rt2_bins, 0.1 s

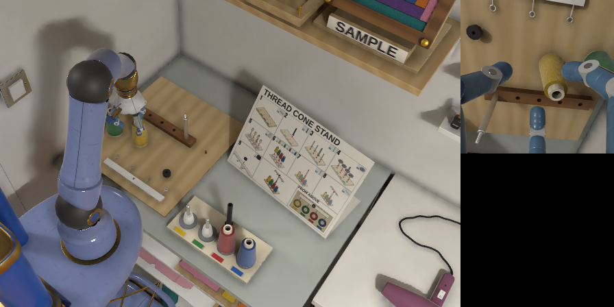R 412 163 181, 1 0 -100, 38 93 0, 56, tips 0 -36 147, 31 18 147, -31 18 146. Base. Camera -275 -647 1439, 50 32 -80, 59 -81 4

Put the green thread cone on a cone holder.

0 132 146 127 128 128 130 155 128 128 128 128 128 128 128 128 128 128 128 128
